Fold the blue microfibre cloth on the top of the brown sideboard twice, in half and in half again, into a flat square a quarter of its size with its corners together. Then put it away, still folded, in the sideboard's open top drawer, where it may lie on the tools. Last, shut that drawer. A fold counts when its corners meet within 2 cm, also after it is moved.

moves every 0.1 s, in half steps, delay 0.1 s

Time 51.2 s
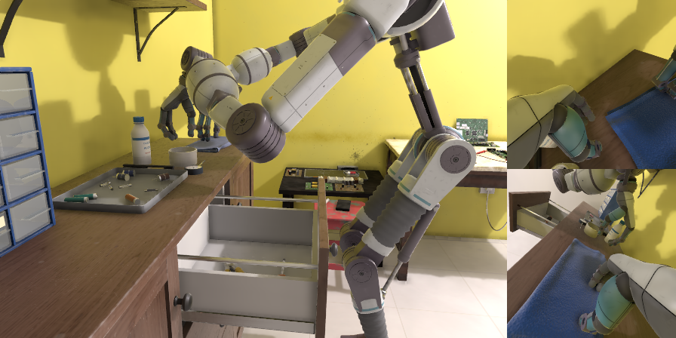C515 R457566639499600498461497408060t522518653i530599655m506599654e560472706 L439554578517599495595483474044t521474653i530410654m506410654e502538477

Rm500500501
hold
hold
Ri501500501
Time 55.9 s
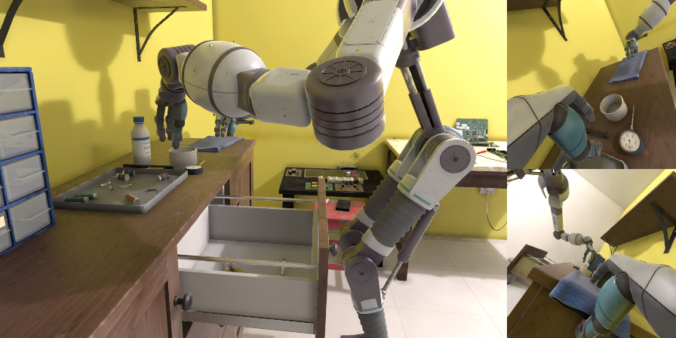C515 R470573648486571431486429431088t521502654i530612655m506611655e577510697 L444547512491599515551517416044t521474653i530410654m506410654e537513400

R501494511t500502500i500496500m500495500e505508497
R501496511i500496500m500495500e505508497
R501496511t500502500i500496500m500495500e504510495
R501496511i500496500m500495500e504510495
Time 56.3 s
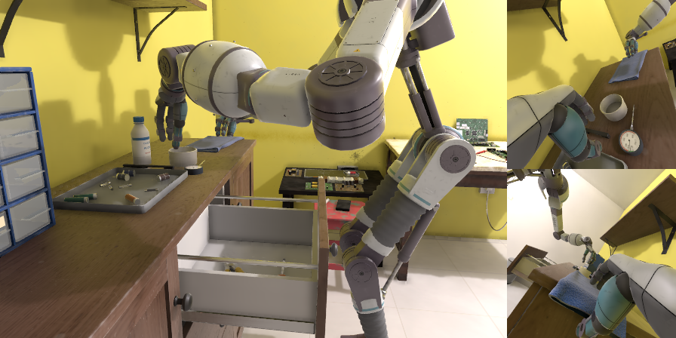C515 R470572650486571431486429431082t521504654i530607655m506605655e578512697 L444547512491599515551517416044t521474653i530410654m506410654e537513400

R502496510t500502500i500496500m500495500e504510495
R501498508i500496500m500495500e504510495
R501496508t500502500i500495500m500494500e504510495
R501496508i500495500m500494500e504510495
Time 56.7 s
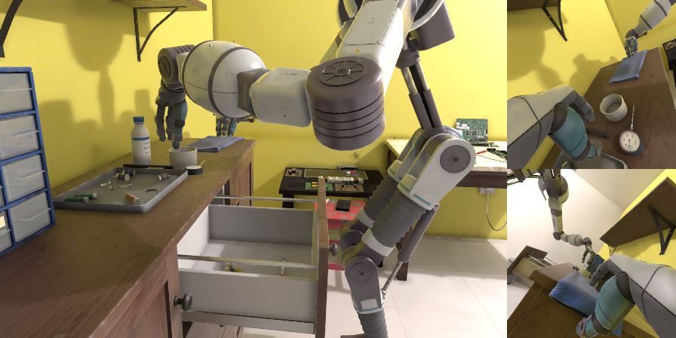C515 R470571652486571430486429431073t521506654i530602655m506598655e579514696 L444547512491599515551517416044t521474653i530410654m506410654e537513400

R502498507t500503500i500495500m500494500e505510494
R501496506i500495500m500494500e503510493
R501496506t500503500i500495500m500494500e503510493
R502498504t500503500i500494500m500494500e504510495
